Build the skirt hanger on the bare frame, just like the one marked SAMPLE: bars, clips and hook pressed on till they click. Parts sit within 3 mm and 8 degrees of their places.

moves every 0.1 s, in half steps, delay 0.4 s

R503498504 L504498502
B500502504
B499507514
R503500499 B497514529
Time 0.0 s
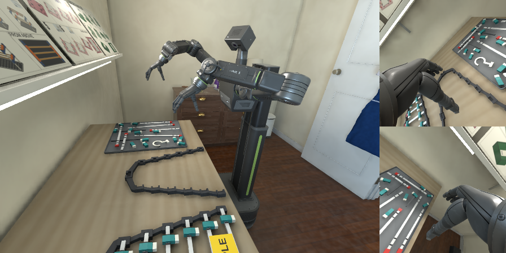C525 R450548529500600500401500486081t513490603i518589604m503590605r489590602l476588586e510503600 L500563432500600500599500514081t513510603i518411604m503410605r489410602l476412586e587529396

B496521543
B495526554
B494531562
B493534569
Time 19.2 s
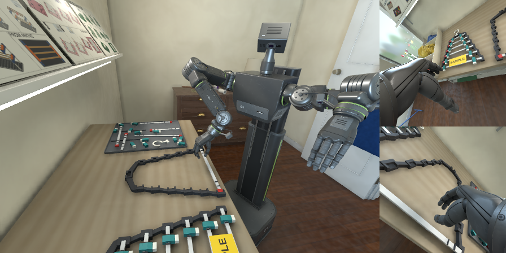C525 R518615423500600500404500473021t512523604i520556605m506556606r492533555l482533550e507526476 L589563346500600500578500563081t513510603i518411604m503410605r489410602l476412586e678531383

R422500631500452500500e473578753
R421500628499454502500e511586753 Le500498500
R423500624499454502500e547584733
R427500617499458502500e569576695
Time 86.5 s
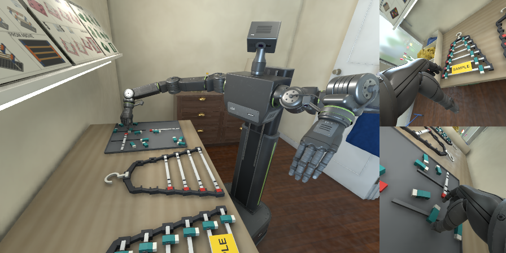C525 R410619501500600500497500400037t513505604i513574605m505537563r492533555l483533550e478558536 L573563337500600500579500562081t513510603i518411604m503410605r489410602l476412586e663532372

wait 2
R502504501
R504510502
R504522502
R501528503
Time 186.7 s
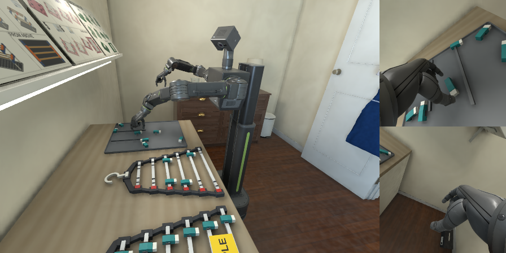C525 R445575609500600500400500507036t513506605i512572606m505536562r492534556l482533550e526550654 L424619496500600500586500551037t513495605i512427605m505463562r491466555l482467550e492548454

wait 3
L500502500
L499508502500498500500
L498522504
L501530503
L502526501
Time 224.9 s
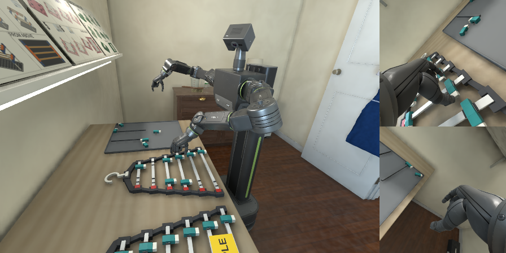C525 R445574567500600500400500491036t513506605i512572606m505536562r492534556l482533550e517549625 L492619429494600498598506520036t513494604i512428605m505464562r492467555l482467550e564549382

L488508498
L496516498
L502522501499500502500
L503526499
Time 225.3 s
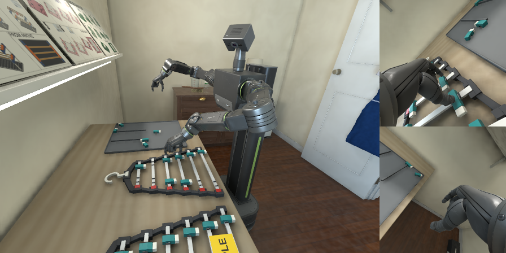C525 R445575567500600500400500491036t513506605i512572606m505536562r492534556l482533550e517549625 L484619429488599497597512520036t513494604i512428605m505464562r492467555l482467550e561549383

L504526497
L502526496
hold
L500526496t502501501
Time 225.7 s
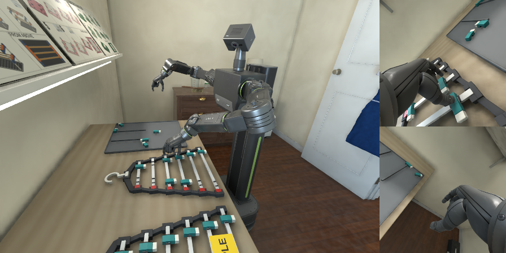C525 R446574567500600500400500491036t513506605i512572606m505536562r492534556l482533550e517549625 L483620429487599497597513520036t512494604i512428605m505464562r492467555l482467550e560550383

Lt503501501
hold
L501516494t504501502
L503508495
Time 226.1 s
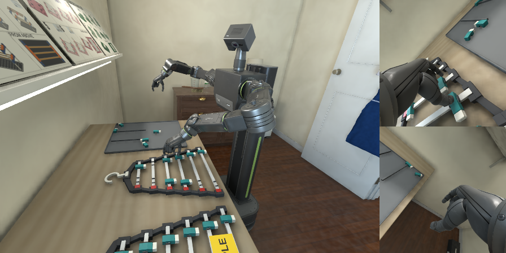C525 R446575568500600499400500491036t513506605i512572606m505536562r492534556l482533550e517549625 L483620429488599498597512520035t511493604i512428605m505464562r492467555l482467550e560550384

L502498496t504502502
L502490496t504502501
L503490499
hold
Lt498499499
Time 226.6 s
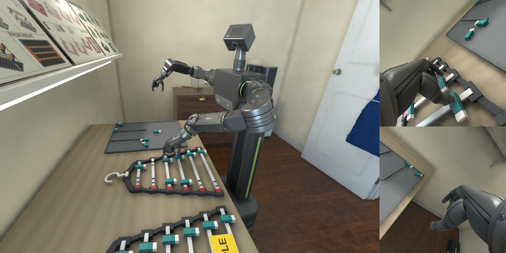C525 R445575567500600500400500491036t513506605i512572606m505536562r492534556l482533550e517549625 L483620429489599498597512520035t512493605i512428605m505464562r492467555l482467550e560550384

hold
hold
R506498501 L499492502t499502500i500501500
R513498505 L497486510t499501500i500499500e486488504
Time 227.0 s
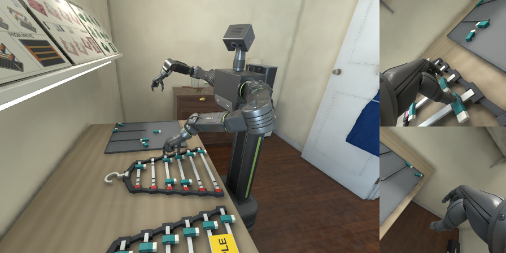C525 R445574567500600500400500491036t513506605i512572606m505536562r492534556l482533550e517549625 L483619428487599497597513520037t515495606i512428605m505464562r492467555l482467550e561550383

R529498513e520518509 L490482527
R541500522e534518513 L484484543501502498500
R549500528e547510518 L475486564502502496500
R556500532e560504523 L463490591501504494500
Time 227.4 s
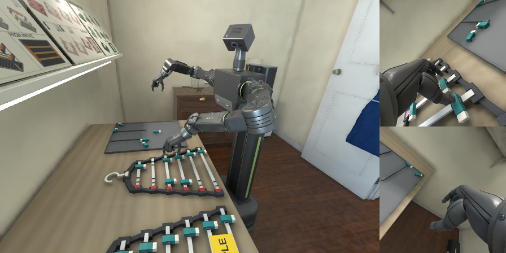C525 R445574567500600500400500491036t513506605i512572606m505536562r492534556l482533550e517549625 L483618429487599497597513520036t513495605i512428605m505464562r492467555l482467550e561550383

R555498529e557500517 L452494617501504494500
R541498522e542498511 L445498634501506494500
R525498513 L443498642501506494500
L441500645502506492500
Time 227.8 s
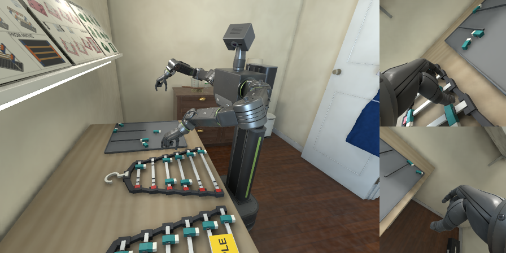C525 R452574571500600499400500491036t513506605i512572606m505536562r492534556l482533550e523553627 L479615437488599498597512519037t513495605i512427605m505464562r492467555l482467550e554548386

L441498645504506493500e401508615
Re496496498 L442498644503506495500e415508622
L445498638503506495500e427512624
L449498627503504495500e443512617
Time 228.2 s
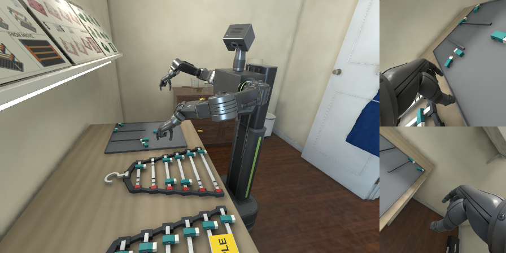C525 R459574575500600500400500491036t513506605i512572606m505536562r492534556l482533550e532553629 L469615461493600498598507516037t513495605i512427605m505464562r492467555l482467550e533548400

Re498498499 L457506606502504496500
L468514578501504498500
L480520551e486526552
L491522522e495532527
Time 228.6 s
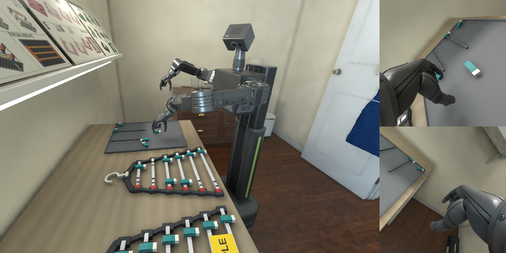C525 R459574575500600500400500491036t513506605i512572606m505536562r492534556l482533550e532553630 L459615486498600499599502513037t513495605i512427605m505464562r492467555l482467550e517550421

L497514505e500528509
hold
hold
L501500498500500500500
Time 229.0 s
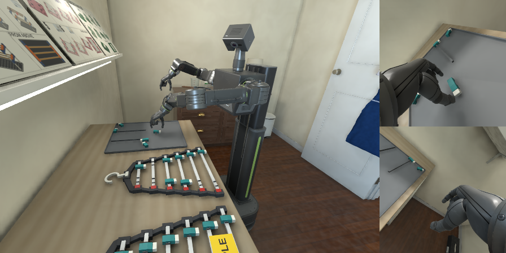C525 R459575575500600500400500491036t513506605i512572606m505536562r492534556l482533550e532553630 L453618500500600500599500511037t513495605i512427605m505464562r492467555l482467550e511552437

hold
hold
hold
R503498499502500501500
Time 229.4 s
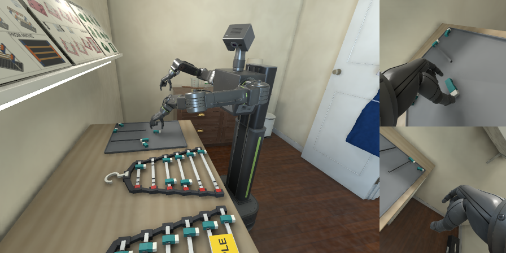C525 R459574575500600500400500491036t513506605i512572606m505536562r492534556l482533550e532553630 L453619500500600500599500511037t513495605i512427605m505464562r492467555l482467550e511556438

hold
L504502500
L505506503
L505518503e503526504
L504528502e505540503
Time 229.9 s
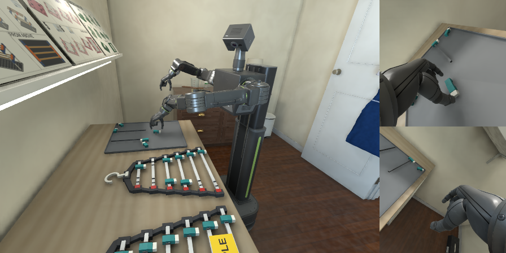C525 R459574575500600500400500491036t513506605i512572606m505536562r492534556l482533550e532553630 L453619500500600500599500511037t513495605i512427605m505464562r492467555l482467550e511556438

L503528499e505540503
L503520499i500501500
Lt500497500i500505500
L503504499
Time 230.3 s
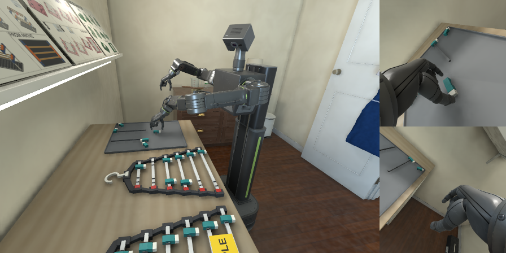C525 R459574575500600500400500491036t513506605i512572606m505536562r492534556l482533550e532553630 L453621501500600500599500511037t513495605i512427605m505464562r492467555l482467550e511557438

Li500505500
Lt500497500i500505500
Li500505500
Lt500497500i500505500
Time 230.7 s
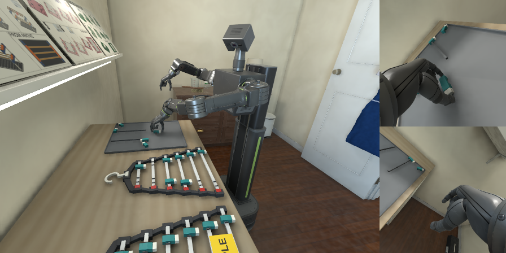C525 R459574575500600500400500491036t513506605i512572606m505536562r492534556l482533550e532553630 L453625501500600500599500511034t513494605i512430605m505464562r492467555l482467550e512562438

hold
Lt500491499i501509499m500500498r500499498l500500499
L503494499t501485498i502514497m500500497r500500497l500500498
L503488499i502514497
L504470493t501483498i502517497m500500497r500500498l501500498
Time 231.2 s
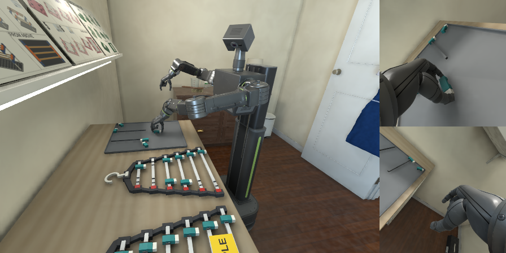C525 R459574575500600500400500491036t513506605i512572606m505536562r492534556l482533550e532553630 L453625501500600500599500511030t513491605i512435606m505464562r492467555l482467550e512562438

L504450484i501516497m500500497r500500498l501500498
L508444464r500500498
L510448438500498500500m500500497r500500498l500500498e515468442
L516464406500496500500e527472419
L518480381500496500500m500500498r500500498l500500498e540480403
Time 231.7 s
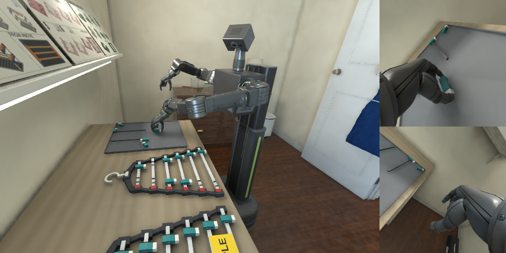C525 R459574575500600500400500491036t513506605i512572606m505536562r492534556l482533550e532553630 L453623501500600500599500511028t513490605i513436605m505464559r492466552l482467548e512562438

L522492365500496500500e550482397
L522498356500494500500m500499498r500499498l500499498
L523498354
L523500354498494499500
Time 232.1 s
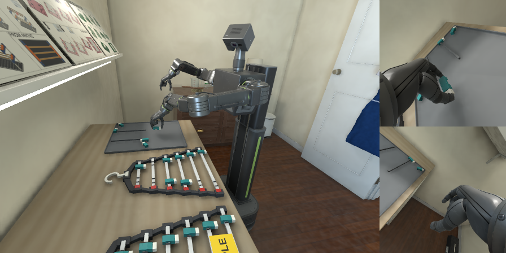C525 R459574575500600500400500491036t513506605i512572606m505536562r492534556l482533550e532552630 L455614491500600500599500512028t513490605i512436605m505464555r492467550l482467545e515556428

L523500354498494499500e578488417
L523500354r500499499l500499500e580486425
L522498356500496500500e580486434
L521500357500494500500e581488441
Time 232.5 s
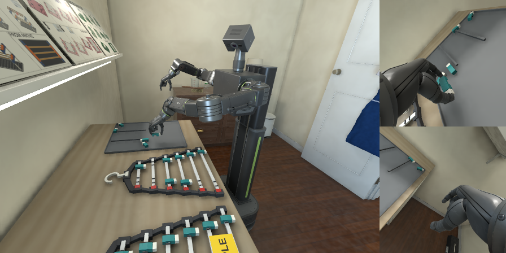C525 R459574575500600500400500491036t513506605i512572606m505536562r492534556l482533550e532553630 L458614466499600500599501515028t513490605i512436605m505463553r492466548l482466543e525554409

L521500371
L518506389498496499500
L513516421498496499500
L509528448
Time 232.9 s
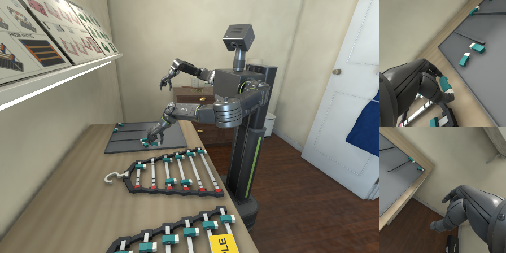C525 R459574575500600500400500491036t513506605i512572606m505536562r492534556l482533550e532553630 L462614440499600500598501518029t513490605i512436605m505463553r492465547l482465543e540552394

L507528474
L504520488
R503498499
L502504501
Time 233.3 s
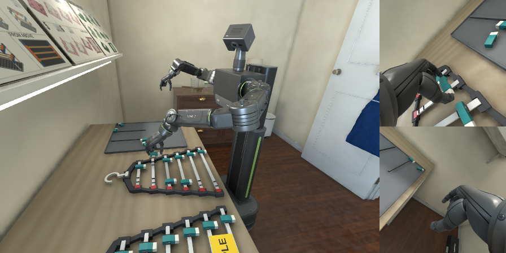C525 R459574575500600500400500491036t513506605i512572606m505536562r492534556l482533550e532553630 L464615420500600500598500521029t513490605i512436605m505463553r492465547l482465543e551551388

hold
hold
hold
L498506499500502500500
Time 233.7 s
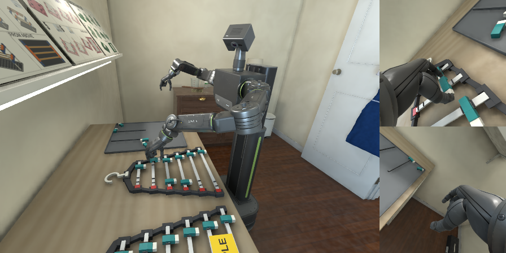C525 R459574575500600500400500491036t513506605i512572606m505536562r492534556l482533550e532553630 L465619417500600499598500521029t513490605i512436605m505463553r492465547l482465543e552553387

L496512500500504500500
L497516501
L500514500t500483498r499499500
L503512499
L503512499t500487498i502512498r500499500
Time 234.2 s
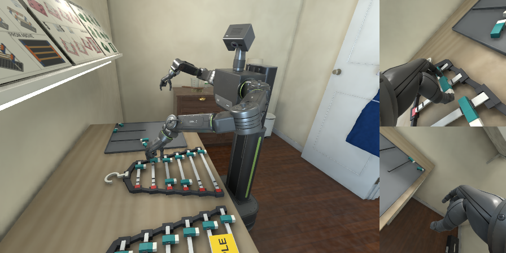C525 R459574575500600500400500491036t513506605i512572606m505536562r492534556l482533550e532553630 L465619417500600499598500521029t513490605i512436605m505463553r492465547l482465543e552553387

Lt500496500i500504500r501500500
Lt501501500i500499500r501501500
Lt501502500i500499500r500501500
Lt500502500i500499500
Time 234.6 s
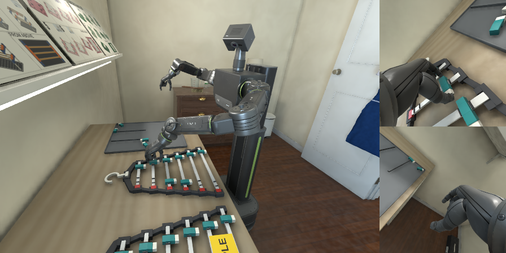C525 R459574575500600500400500491036t513506605i512572606m505536562r492534556l482533550e532553630 L464622417500600499598500520028t512490605i512436605m505463553r491464547l482465543e551555388

Lt500502500i500498500
Lt500504500i500494500m500500501r500500501l500501501
Lt500503500i500494500m500501505r500501503
Lt500501500m500501506l500501502
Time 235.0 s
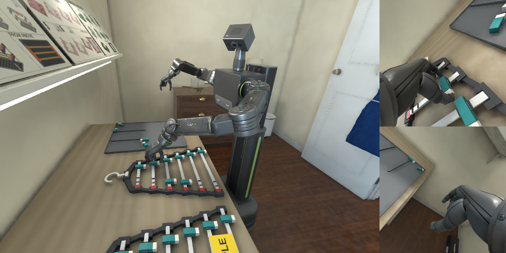C525 R459574575500600500400500491036t513506605i512572606m505536562r492534556l482533550e532553630 L464623417500600499598500520031t513492605i512434605m505463553r492465547l482465543e551555388

Lt500499500i501498500m500501506r500501506l501501505
Li501500500m500500505
Ll500500503
Lr500500502l500500501
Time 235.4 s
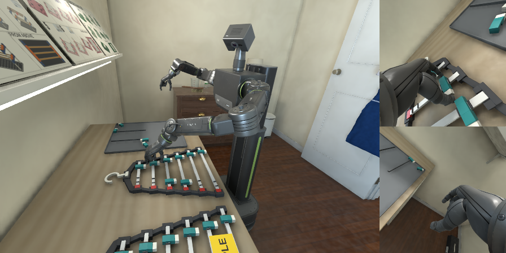C525 R459574575500600500400500491036t513506605i512572606m505536562r492534556l482533550e532553630 L464623417500600499598500520036t513494605i512429605m505463554r492465548l482465544e551555388

Ll500500501
Ll500501501
Ll500501501
hold
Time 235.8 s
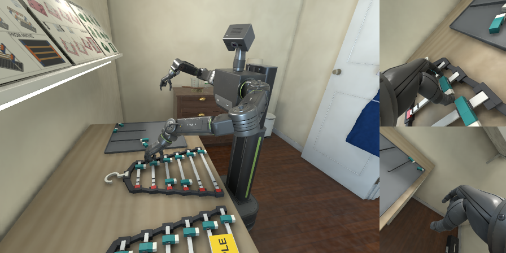C525 R459574575500600500400500491036t513506605i512572606m505536562r492534556l482533550e532553630 L464623417500600499598500520035t513494605i513428605m505464562r492466554l482466549e551555388

L502490501501500503500
L502482501
L501476498499500506500
L499478497498500508500
L488482496499500511500
L476488494499500511500
L464492492500500513500e485500508
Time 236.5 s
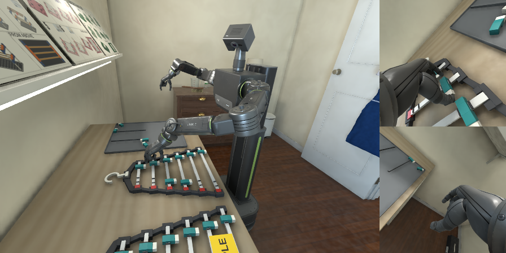C525 R459574575500600500400500491036t513506605i512572606m505536562r492534556l482533550e532553630 L464622417499600500598501520035t513494605i513428605m505464562r492466555l482467550e551555388

L460496490498500512500
L466498491499500511500
L479502493498500508500
L490510497
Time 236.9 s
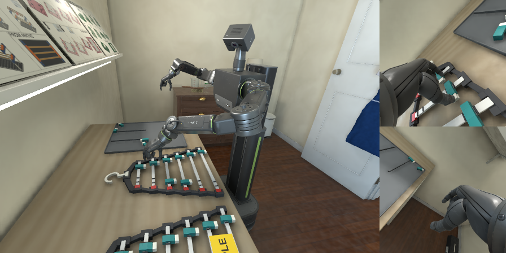C525 R459574575500600500400500491036t513506605i512572606m505536562r492534556l482533550e532553630 L462619416494600499598506520035t513494605i513428605m505464562r492466555l482467550e552555387

L498516499
L501520498
L503528499
L501530498
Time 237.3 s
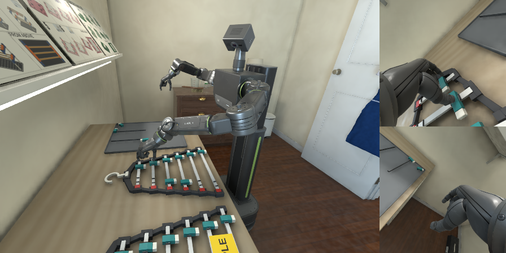C525 R459574575500600500400500491036t513506605i512572606m505536562r492534556l482533550e532553630 L455619415487599498597513519035t513494605i513428605m505464562r492466555l482467550e549555389

hold
hold
Lt503501501
L501528494
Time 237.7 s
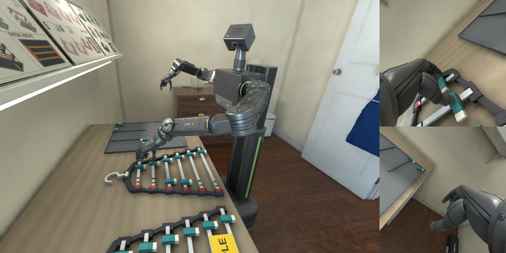C525 R459574575500600500400500491036t513506605i512572606m505536562r492534556l482533550e532553630 L455620415487599498597514519035t512494604i513428605m505464562r492466555l482467550e548556389

L501526494t504501501
L501518494
L500510496t504502501
L500500496t504502501
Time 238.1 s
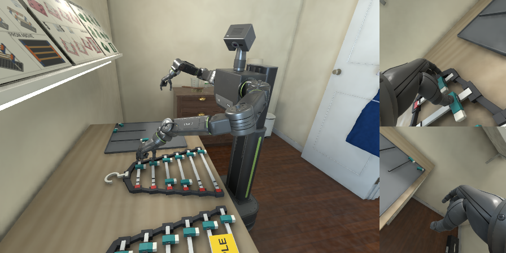C525 R459574575500600500400500491036t513506605i512572606m505536562r492534556l482533550e532553629 L455620415488599498597512519035t511493604i513428605m505464562r492466555l482467550e548556390

L501492498
L503490499
hold
Lt499499500
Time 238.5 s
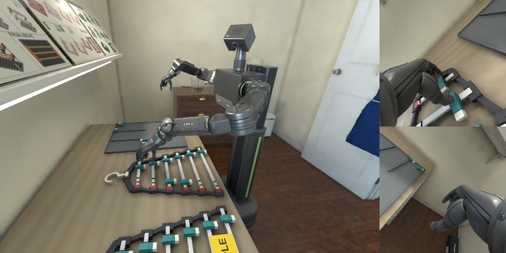C525 R459574575500600500400500491036t513506605i512572606m505536562r492534556l482533550e532553629 L455620415488599498597512519035t512493604i513428605m505464562r492466555l482467550e548556390

Lt498499500
Lt498499499
L501498498
L503492499
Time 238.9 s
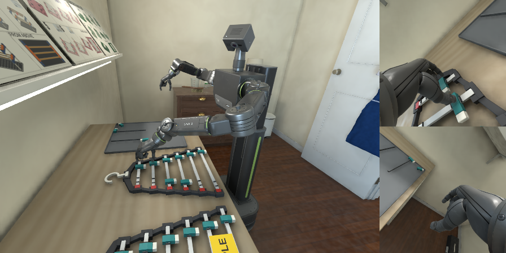C525 R459574575500600500400500491036t513506605i512572606m505536562r492534556l482533550e532553630 L454619415487599498597513519037t515495605i513428605m505464562r492466555l482467550e549556389

L503484499
L503480499
L503480499
hold
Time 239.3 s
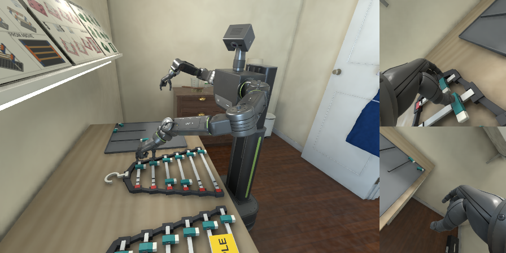C525 R459574575500600500400500491036t513506605i512572606m505536562r492534556l482533550e532553630 L454618415486599498597514519035t513494604i513428605m505464562r492466555l482467550e549556389

hold
hold
hold
B500498496
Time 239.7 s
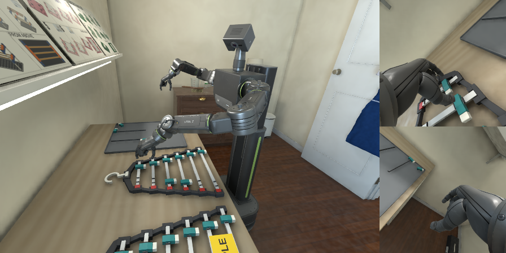C525 R459574575500600500400500491036t513506605i512572606m505536562r492534556l482533550e532553630 L454615415486599498597514520035t513494604i513428605m505464562r492466555l482467550e549555389

B500492486
B501484471
B501476456
B501469444
B500464436
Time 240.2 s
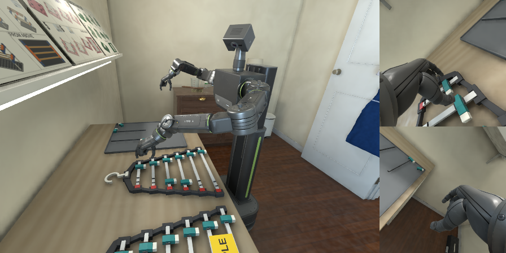C525 R459574575500600500400500491036t513506605i512572606m505536562r492534556l482533550e533553630 L454615415486599498597514519036t513494604i513428605m505464562r492466555l482467550e549555389

L503496504 B500462431
B500461429
B500462431
B500465437
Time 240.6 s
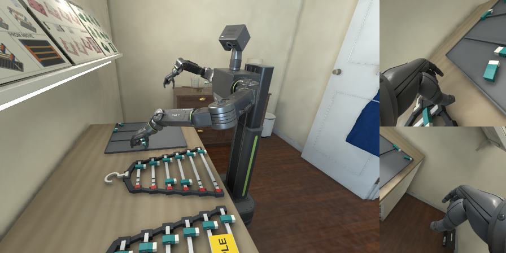C525 R464574599500600501400500504036t513506605i512572606m505536562r492534556l482533550e544553644 L440615440486599500599514507036t513494604i513428605m505464562r492466555l482467550e530555403

B501470446
B501477457
B500485471
B500493487
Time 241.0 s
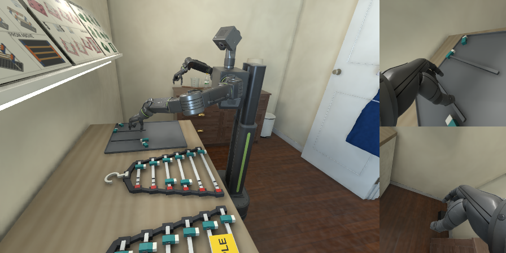C525 R480574638500600500403500524036t513506605i512572606m505536562r492534556l482533550e568553666 L423615489486599502598514486036t513494604i513428605m505464562r492466555l482467550e504555433

hold
hold
hold
hold
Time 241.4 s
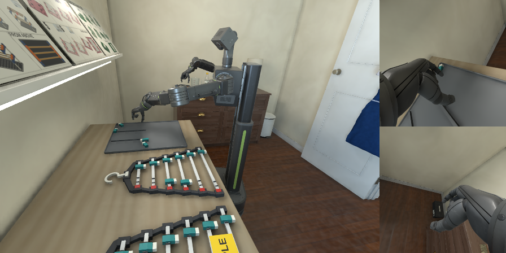C525 R494575661500600500407500537036t513506605i512572606m505536562r492534556l482533550e585553676 L418615521487599504595514473036t513494604i513428605m505464562r492466555l482467550e490555454

hold
hold
hold
L497500494500498500500t500498500i500501500
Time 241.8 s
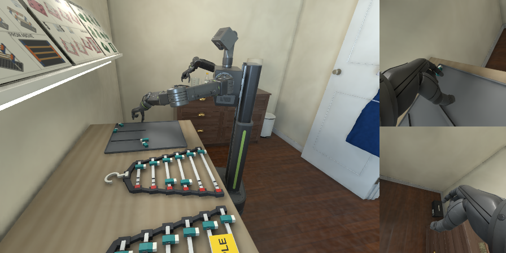C525 R495574661500600501407500538036t513506605i512572606m505536562r492534556l482533550e585553677 L417615521487599504595514473036t513494604i513428605m505464562r492466555l482467550e490555455

L488498489501494498500t500492500i500507500
L467498476500486496500t500487500i500512500
L444498461499478493500i500512500
L415498442497468489500t500487498i501512498
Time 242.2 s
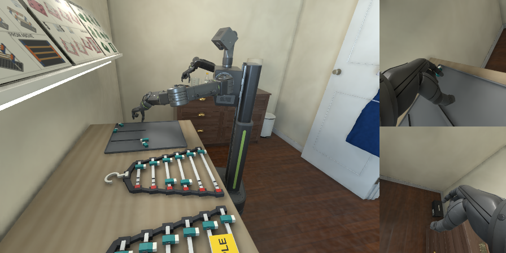C525 R495574662500600500407500538036t513506605i512572606m505536562r492534556l482533550e585553677 L418615521487599504595514473036t513494604i513428605m505464562r492466555l482467550e490555455

L395498429498460487500t500502500i500502500
L390498426498458487500t500501500i500502500
L399498431499462488500t501484496i502519494m500500499r500500499l500500499
L424504446500470491500t500500501i499500500m500500501r499500500l501500500
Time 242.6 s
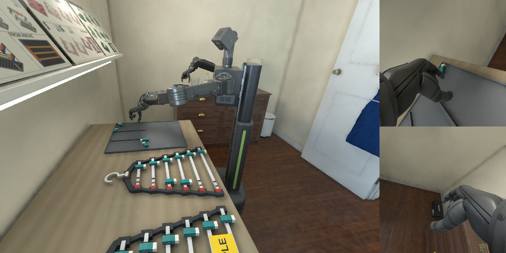C525 R495574661500600500407500538036t513506605i512572606m505536562r492534556l482533550e585553677 L412615518489599503597511480020t513483604i513438606m505464562r492466555l482467550e488554457

L452510463500478496500t500491498i501507498m500499500
L475514480t499508502i499488503m500500501r500500501l500500501
L489512490
hold
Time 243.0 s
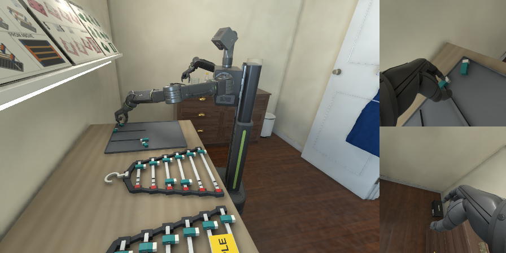C525 R495574661500600500407500538036t513506605i512572606m505536562r492534556l482533550e585553677 L394615505497600500600503503012t513479604i513446605m505464562r492466555l482467550e482555468

hold
L503500499
hold
hold
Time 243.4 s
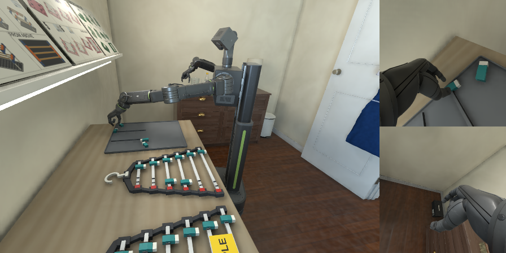C525 R495574662500600500407500538036t513506605i512572606m505536562r492534556l482533550e585553677 L387617501500600501599500512011t513477604i513444605m505463563r492466556l482467550e480558477

hold
L503504504
L503510506498500499500
L502522508499502497500
L502530508
